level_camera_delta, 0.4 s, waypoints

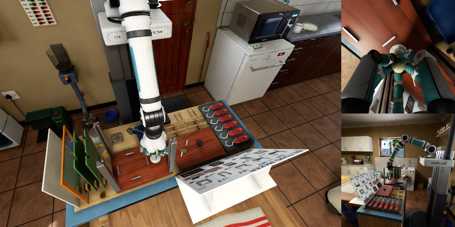R -42 652 331, -1 100 0, 94 0 33, 23, tips 0 -18 147, 19 -6 146, 12 16 146, -11 16 147, -18 -6 146. Base. Camera 757, 3 76 65, 100 -4 0

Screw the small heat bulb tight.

R501500499499589500486t500506497i491504495m493492495r506491495l508502496 B500500500
